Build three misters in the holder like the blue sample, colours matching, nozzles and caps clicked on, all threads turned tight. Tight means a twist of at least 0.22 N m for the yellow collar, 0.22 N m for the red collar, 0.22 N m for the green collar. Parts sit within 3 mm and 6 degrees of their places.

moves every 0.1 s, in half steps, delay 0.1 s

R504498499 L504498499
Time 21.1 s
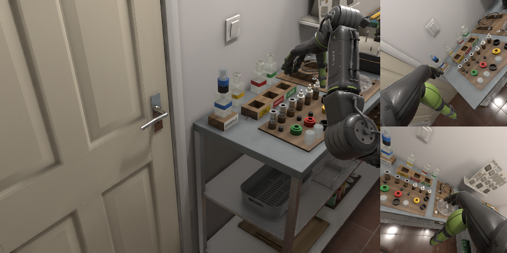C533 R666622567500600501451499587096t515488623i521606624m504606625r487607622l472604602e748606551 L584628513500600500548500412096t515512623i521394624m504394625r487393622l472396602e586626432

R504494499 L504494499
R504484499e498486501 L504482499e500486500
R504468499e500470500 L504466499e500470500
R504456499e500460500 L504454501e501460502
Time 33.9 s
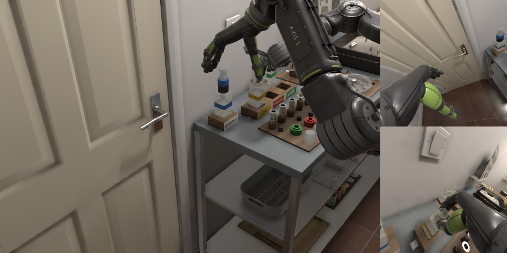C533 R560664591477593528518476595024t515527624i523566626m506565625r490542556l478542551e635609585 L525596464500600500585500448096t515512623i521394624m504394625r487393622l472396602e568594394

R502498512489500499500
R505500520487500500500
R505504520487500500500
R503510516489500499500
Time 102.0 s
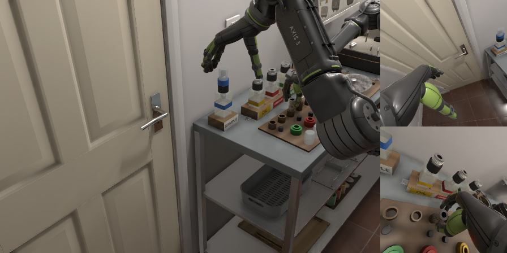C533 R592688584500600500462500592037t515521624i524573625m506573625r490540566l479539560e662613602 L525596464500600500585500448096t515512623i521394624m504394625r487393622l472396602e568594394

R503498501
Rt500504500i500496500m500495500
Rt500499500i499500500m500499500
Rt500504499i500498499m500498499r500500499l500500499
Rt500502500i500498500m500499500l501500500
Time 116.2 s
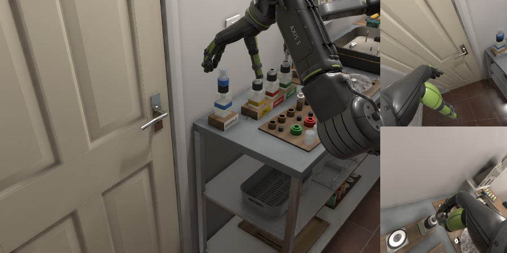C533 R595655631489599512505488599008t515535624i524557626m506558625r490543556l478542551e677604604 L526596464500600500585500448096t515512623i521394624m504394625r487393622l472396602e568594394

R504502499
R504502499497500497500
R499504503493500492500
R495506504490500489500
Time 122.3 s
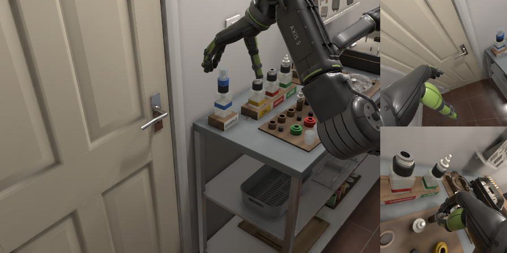C533 R614685605500600500504500600010t515533625i524559626m506558626r490540566l479539559e682613606 L526596464500600500585500448096t515512623i521394624m504394625r487393622l472396602e568594394

Rt500507498i500498499m500497498
Rt501511497i499498498m500495498r500500497l500500497
Rt501509498i499498499
R503494497t500507498i499497499r500500497
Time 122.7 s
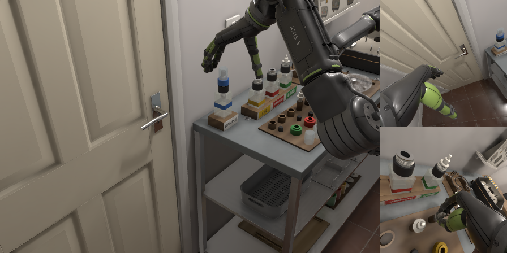C533 R614685605500600500504500600009t515535624i524559625m507558625r490540564l479539558e682613606 L525596464500600500585500448096t515512623i521394624m504394625r487393622l472396602e568594394

R501472497r500500497l500500498
R500446500l500501498
R492424501
R480410503r500501498l500501498
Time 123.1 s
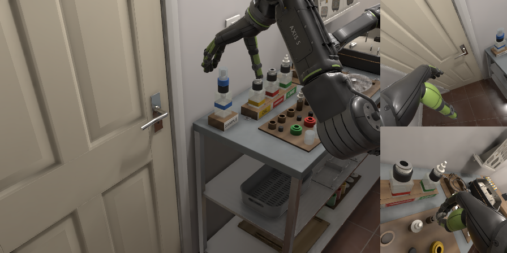C533 R614677605500600500504500600009t515534624i524559625m507558625r490540561l478540555e683611606 L526596464500600499585500448096t515512623i521394624m504394625r487393622l472396602e568594394

R458414506l500501498e468458487
R436424509t500508498r500501498
R425428510i500496499r500501498
R425430510m499495498l500500499
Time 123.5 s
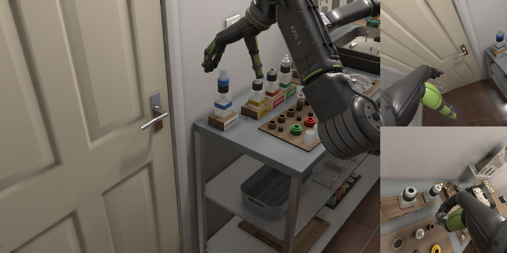C533 R603660606500600500504500600009t515535624i524559625m507558625r490541559l478541553e677602603 L526596464500600500585500448096t515512623i521394624m504394625r487393622l472396602e568595394

R426434512t501508498
R428442512i499496499r499501499
R442464509t501509497l500500499
R456488507r500501499
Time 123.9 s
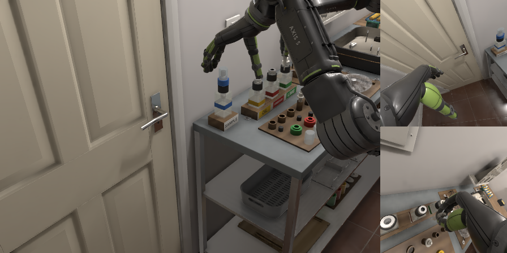C533 R586647609500600500504500600008t515535624i524558625m506557625r490542557l478541552e663597598 L525596464500600500585500448096t515512623i521394624m504394625r487393622l472396602e568594394

R478500503r500501499
R496500501i499495498r500501499l501501499
hold
R504498501
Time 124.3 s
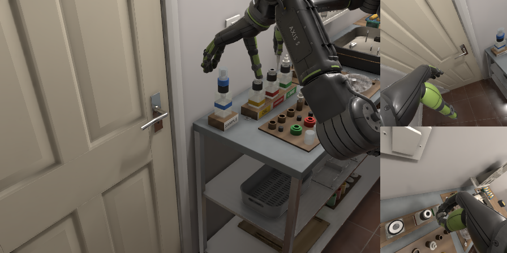C533 R581646609500600500504500600008t515535624i524558625m506557625r490543556l478542551e658596596 L525596464500600500585500448096t515512623i521394624m504394625r487393622l472396602e568594394

hold
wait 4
R504498501
hold
hold
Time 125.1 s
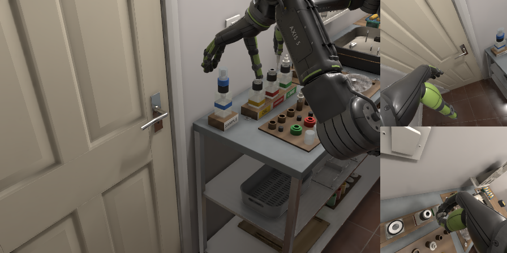C533 R582646610500600500504500600008t515535624i524558625m506557625r490543556l478542551e658596596 L525596464500600500585500448096t515512623i521394624m504394625r487393622l472396602e568594394

hold
R494502508508500504500
R487508513515500506500
R489516510513500508500
R494522508510500509500
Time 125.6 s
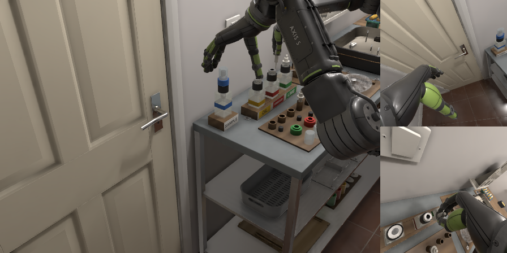C533 R580647611498600506504495600008t515535624i524558625m506557625r490543556l478542551e657597596 L525596464500600500585500448096t515512623i521394624m504394625r487393622l472396602e568594394

R500526506507502508500
R501526502506500506500
R504524499504500505500
R504518499
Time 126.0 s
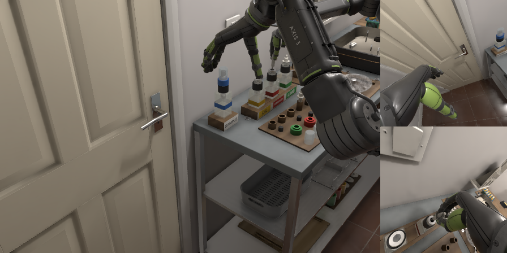C533 R578653613492599512505489599008t515535624i524558625m506557625r490543556l478542551e657599597 L525596464500600500585500448096t515512623i521394624m504394625r487393622l472396602e568594394

R504512501
hold
R504502499499500498500
R504502499497500497500
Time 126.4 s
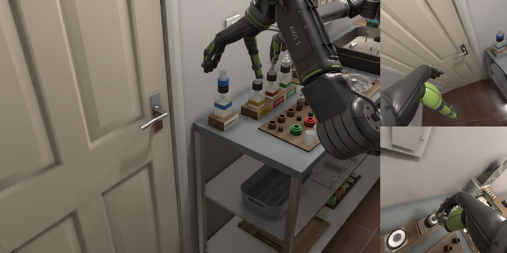C533 R578656613491599512505488599008t515535624i524558625m506557625r490543556l478542551e657601597 L525596464500600500585500448096t515512623i521394624m504394625r487393622l472396602e568594394

R499504503493500492500
R496506506490500489500
R497504503493500492500
hold
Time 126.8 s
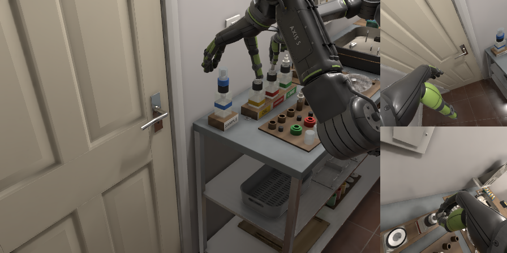C533 R578658613497600507505493600008t515535624i524558625m506557625r490543556l478542551e655601596 L525596464500600500585500448096t515512623i521394624m504394625r487393622l472396602e568594394

hold
hold
hold
R503510503497500499500
